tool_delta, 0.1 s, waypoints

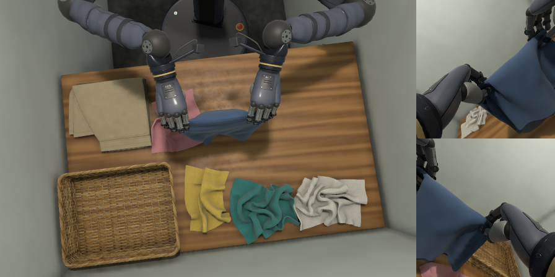R -66 842 126, 13 86 -49, 22 -50 -84, 1, tips 17 45 121, 18 62 125, 4 60 126, -13 56 122, -28 56 109. L 126 843 147, -9 87 -49, 15 50 85, 0, tips 19 -45 121, 21 -63 127, 4 -58 125, -12 -52 122, -28 -53 109. Base. Camera 1169, 0 100 10, 100 0 0

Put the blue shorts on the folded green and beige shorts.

R462497499498499502499t504532480i502474489m501486494r501499499 L536488507495499498499t503466478i498531486m501514493r499500499l500500500 B500500500
